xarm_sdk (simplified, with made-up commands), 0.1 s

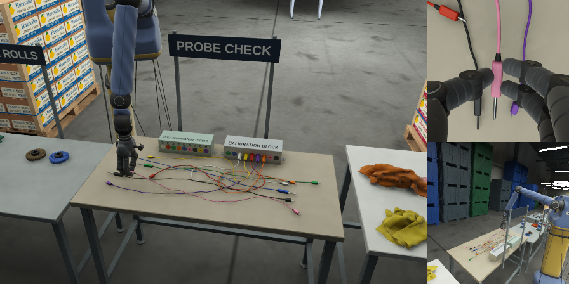R -32 -966 79, 0 -1 -100, -47 -88 1, 7, tips 0 -16 175, 15 14 178, -15 14 178. Base. Camera 144 -2406 1123, 13 83 -54, 99 -15 0
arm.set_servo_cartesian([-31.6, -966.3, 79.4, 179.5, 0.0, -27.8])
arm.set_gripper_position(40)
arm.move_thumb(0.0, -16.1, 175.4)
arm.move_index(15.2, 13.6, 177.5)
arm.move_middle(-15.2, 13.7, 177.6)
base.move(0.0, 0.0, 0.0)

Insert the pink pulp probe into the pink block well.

arm.set_servo_cartesian([-5.0, -959.1, 115.1, 179.5, 0.1, -35.3])
arm.set_gripper_position(0)
arm.move_thumb(0.0, 13.4, 159.4)
arm.move_index(15.2, -9.6, 166.3)
arm.move_middle(-15.2, -11.3, 165.6)
